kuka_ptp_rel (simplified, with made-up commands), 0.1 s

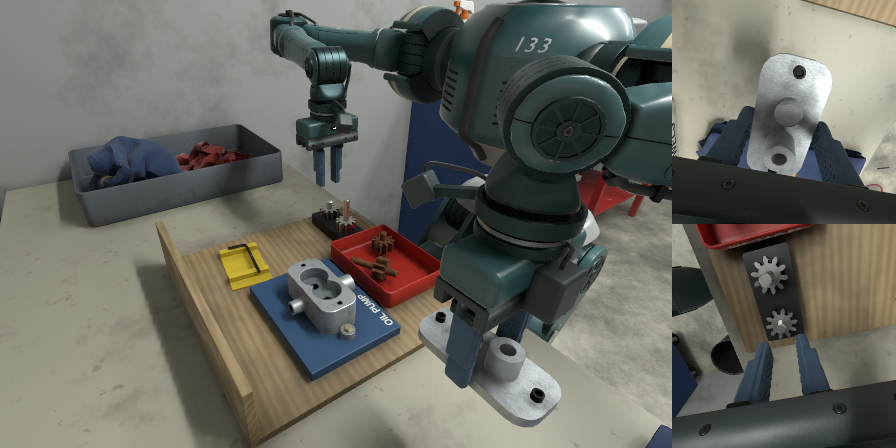R joints 99 59 -100 139 -88 85 -12, 298 -196 123, -1 0 -100, 100 1 -1, 24. L joints 93 61 -86 110 -87 96 -40, 429 278 164, 0 1 -100, -100 -1 0, 58. Torso joints 355. Base. Camera 667 398 432, -47 -72 -51, -84 54 1

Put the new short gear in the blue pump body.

R: PTP_REL {A1 -2.52, A2 -0.32, A3 -1.54, A4 -0.02, A5 -3.61, A6 -1.51, A7 0.52}
L: PTP_REL {A1 0.00, A2 -0.07, A3 -0.01, A4 -0.09, A5 0.00, A6 0.01, A7 -0.02}
L: GRIP(47.9)
